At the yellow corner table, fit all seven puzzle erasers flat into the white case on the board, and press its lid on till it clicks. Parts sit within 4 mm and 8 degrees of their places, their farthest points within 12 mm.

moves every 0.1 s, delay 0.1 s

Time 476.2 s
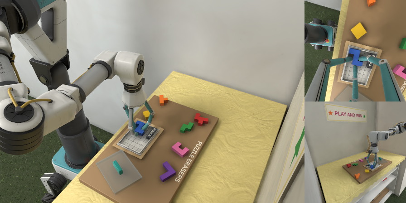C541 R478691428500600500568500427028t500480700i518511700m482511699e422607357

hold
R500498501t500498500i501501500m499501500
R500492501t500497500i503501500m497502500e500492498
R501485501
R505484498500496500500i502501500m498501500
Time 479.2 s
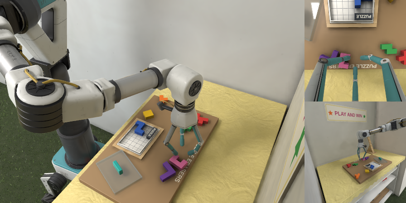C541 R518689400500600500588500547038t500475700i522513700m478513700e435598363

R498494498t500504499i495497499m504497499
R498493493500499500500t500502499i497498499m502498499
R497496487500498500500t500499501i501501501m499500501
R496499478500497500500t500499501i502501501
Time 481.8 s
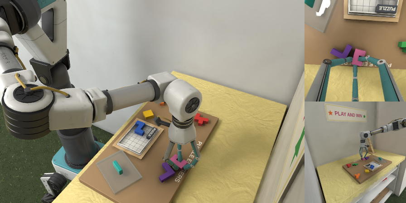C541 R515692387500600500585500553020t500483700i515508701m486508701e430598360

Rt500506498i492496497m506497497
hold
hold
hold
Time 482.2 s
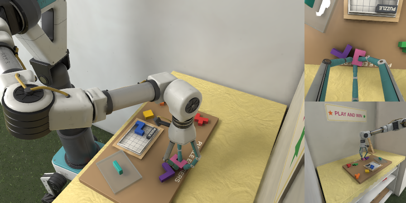C541 R515692387500600500585500553019t500485700i514508700m486508700e430598360

R499494501
R499489501
R498483502
R496480503500501500500
R491484506500505500500
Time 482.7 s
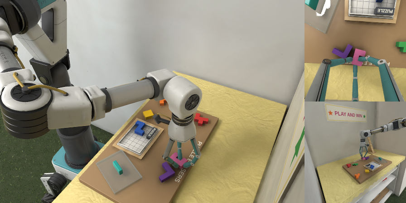C541 R515688387500600500585500552019t500485700i514508700m486508700e429596359

R485489509500511500500
R475494514500519500500e485496490
R467495518500526500500
R456495523500534501500
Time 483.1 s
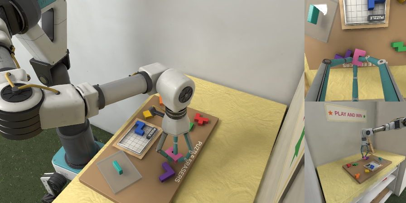C541 R508685391500600500594500535019t500485700i514508700m486508700e424595356

R448496527501540501500
R444497530501544500500
R442499531501545500500e468504485
R442500532500545500500
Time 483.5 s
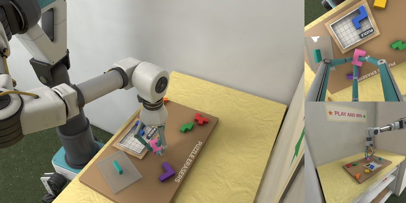C541 R490684401501600500599499487019t500485700i514508700m486508700e414596351

R443502531500545501500
R448503528500541501500
R456504524501535501500
R466503518501527501500
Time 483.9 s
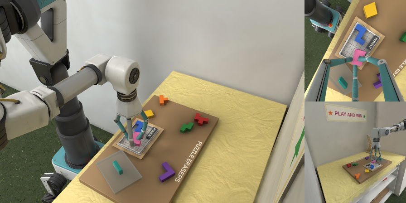C541 R472685411500600500581500442019t500485700i514508700m486508699e406599348

R475502514501520501500
R485501509500512501500
Ri493495498
hold
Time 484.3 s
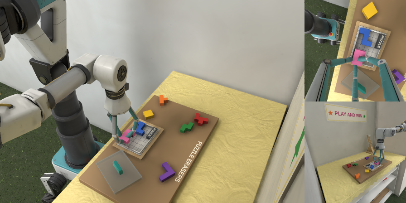C541 R465686414500600500569501428019t500485700i514508700m486508699e404601348

hold
hold
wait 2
R501499501500500499500
hold
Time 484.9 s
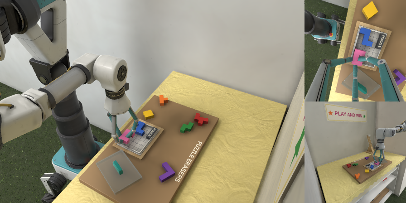C541 R465686414499600500569501428019t500485700i514508700m486508699e404601348

R500499501
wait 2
R499502502500501500500t500504499i494495497m505498498
R499505502e499500500
R499508502t500503499m504498499
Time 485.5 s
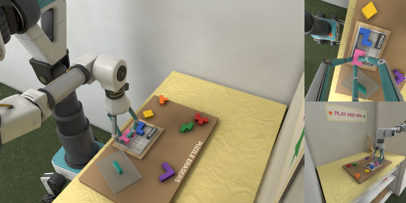C541 R465686414500600501569500428019t500485700i514508700m486508699e404601348

R500508501499501500500i494496498
R498507501
R497504500i495497498
hold
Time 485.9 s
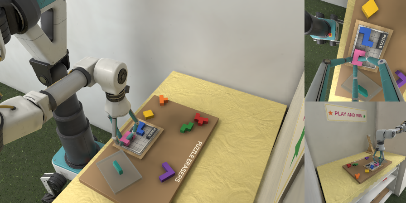C541 R465690414500600500568500427019t500484700i514508700m486508700e404602348

Rm503499499
hold
hold
R499500502t500502499i497498499m502499499
Rt500499500i500499500m501500500
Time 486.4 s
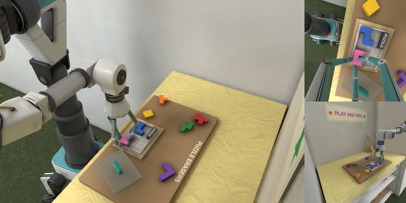C541 R465690414500600500568500427020t500484700i514508699m486508700e404603348

Ri501500500m499500500
R500500501t500498500i502501500m498501500
Rt500498500m498501500
R500499501t500497500i502502500m497502500
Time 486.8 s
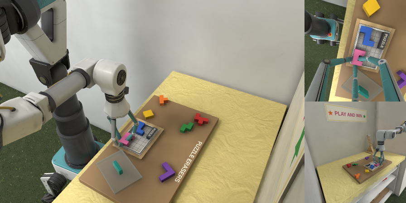C541 R464690414500600500568500427023t500482699i516509700m485509700e404603348

Rt500496500i503502500m497502500
hold
Rm498501500
R500493502t500494500i505503500m495503500
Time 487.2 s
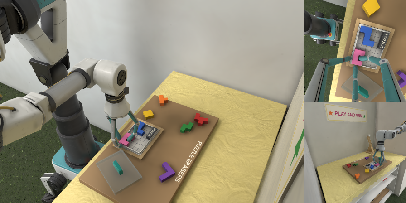C541 R465690414500600500568500427031t500478700i519511700m481511700e404603348

R501488503
R504487508500497500500t500496500
R508491515500494500500
R514495525500490500500
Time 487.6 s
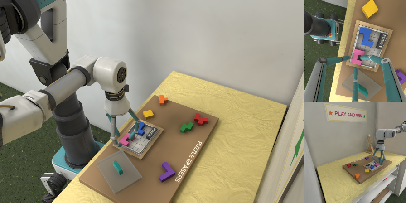C541 R465687415500600500569500428042t500472700i524514700m477514700e406602349

R520496533500487500500
R526496543500483500500e546500522
R531496551500480500500e554499529
R534497556500478500500
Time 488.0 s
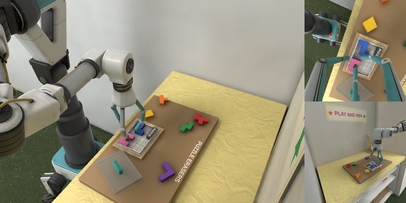C541 R473686427500600500580500440042t500472700i524514700m477514700e422602356

R535498557500477500500
R535500557500477500500
R534501557500477499500
R534502557500477499500e544501546
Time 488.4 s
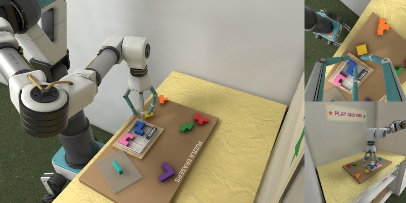C541 R486686445499600500593501464042t500472700i524514700m477514700e442603370

R534503556501477499500e540500547
R531503551501479500500
R526504544500483500500
R520503533500487499500
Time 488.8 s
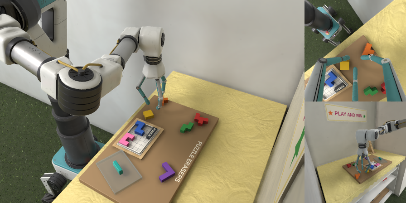C541 R498688464499600500599501490042t500472700i524514700m477514700e455603386

R514503525500490499500
R508501514
R503500507
hold
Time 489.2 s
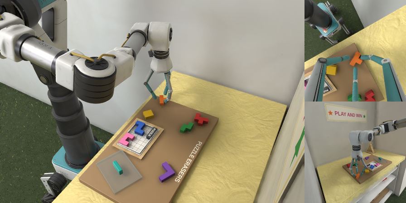C541 R503689471499600500600501501042t500472700i524514700m477514700e459604392

hold
hold
hold
R500505501t500505500i495497500m504497500
R501510500
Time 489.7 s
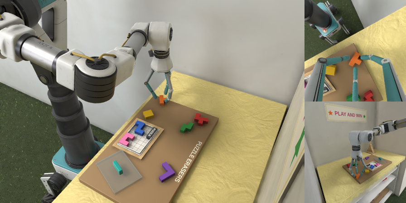C541 R503689471500600500600500501042t500473700i524514700m477514700e459604392

R501511500t500505500i495497500m505497500
Rt500505500i495497500m505497500
Rt500505500i495497500m505498500
Rt500505500i495497500m505497500
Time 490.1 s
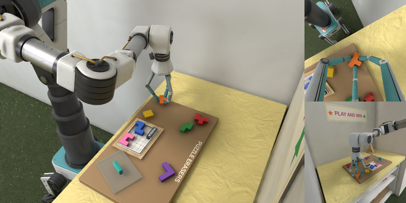C541 R503692471500600500600500501026t500480700i517510700m483510700e458606393

Rt500501500i495497500m505497500
Ri499499500m505497500
R499499501t500505498i495497498m504497498
Rt500508498i493496497m505497497
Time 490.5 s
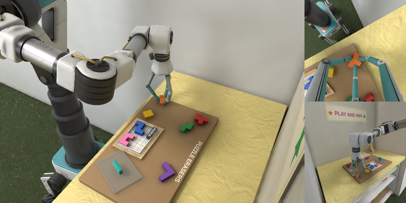C541 R503692471500600500600500501022t500480700i515509701m486508700e458606393

Ri492495497
Rm506496498
Ri494494497
hold
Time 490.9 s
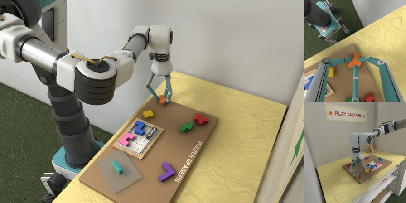C541 R503692471500600500600500501021t500482700i514509700m486509699e458606393

hold
R500494501
R499489501
R499483500
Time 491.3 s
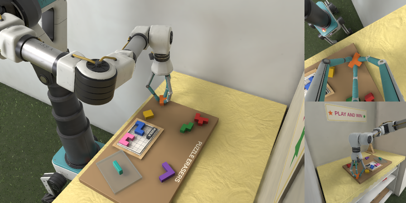C541 R503691471500600500600500501021t500482700i514509699m487508699e458605392

R498481498500499500500
R497485494500494500500
R496491489500487500500
R493495482500478500500e492490483
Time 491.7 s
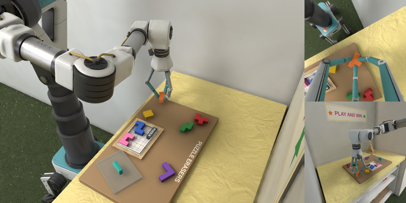C541 R502686470500600500600500505021t500482700i514509699m487508699e457602390

R491496476500470500500e488487477
R488496468500460500500
R486496462500452500500i495494498m505495498
R485497458499448500500
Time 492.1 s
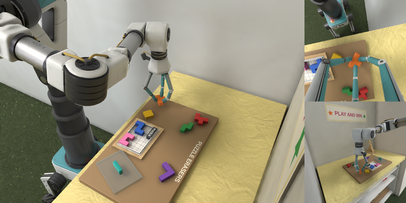C541 R499685461500600501591500541021t500482700i514509699m487508699e452598381

R484497456499446500500
R484497457499445500500
R484498457499445501500e471487468
R484499457499445501500e469485468
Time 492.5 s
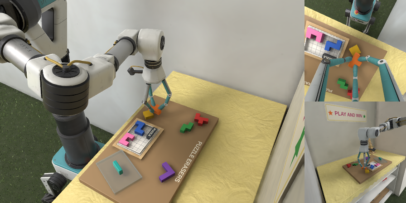C541 R494684445500600500548500588021t500482700i514508699m486508699e442594369

R485500457499446501500e468487470
R485501457500445500500e466488471
R485501457500445500500
R484502457500445500500
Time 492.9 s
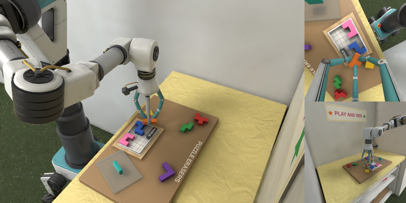C541 R488684430500600500485500599021t500482700i514508699m486508699e431590360

R484502457499447500500i495494498m504496498
R486502462499452500500
R489502468499458500500
R491502476499467500500e479495489
